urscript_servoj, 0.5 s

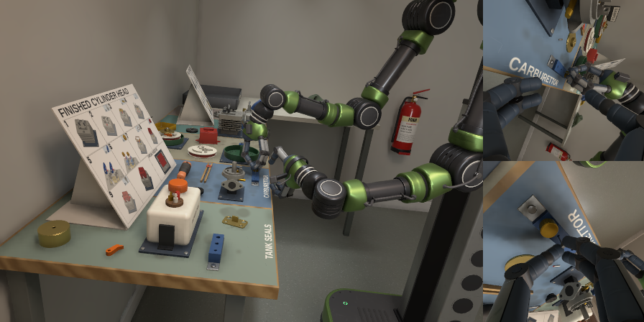R joints -16 21 83 -4 -76 -127, 604 -9 38, -12 43 -89, -85 42 32, 0, tips 0 -8 145, 12 7 147, -12 4 146. L joints 14 -3 84 109 -73 80, 550 113 64, 48 -77 -41, 29 -31 91, 53, tips 0 36 133, 12 -34 134, -12 -34 134. Torso joints 666. Base. Camera 607 1033 426, 4 -94 -34, -99 -7 9
servoj([-0.2870, 0.3587, 1.4425, -0.0712, -1.3296, -2.2213]) # right
rq_move(255) # right
set_thumb([0.000, -0.008, 0.145]) # right
set_index([0.012, 0.007, 0.147]) # right
set_middle([-0.012, 0.004, 0.146]) # right
servoj([0.2492, -0.0500, 1.4703, 1.9066, -1.2704, 1.3951]) # left
rq_move(148) # left
set_thumb([0.000, 0.036, 0.133]) # left
set_index([0.012, -0.034, 0.134]) # left
set_middle([-0.012, -0.034, 0.134]) # left
set_torso([0.666])
set_base([0.000, 0.000, 0.0000])

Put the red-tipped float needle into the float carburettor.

servoj([-0.2870, 0.3571, 1.4270, -0.0716, -1.3126, -2.2201]) # right
set_thumb([0.000, -0.006, 0.145]) # right
set_index([0.012, 0.004, 0.146]) # right
set_middle([-0.012, 0.004, 0.145]) # right
set_thumb([0.000, 0.035, 0.133]) # left
set_index([0.012, -0.035, 0.134]) # left
set_base([0.000, 0.000, 0.0001])
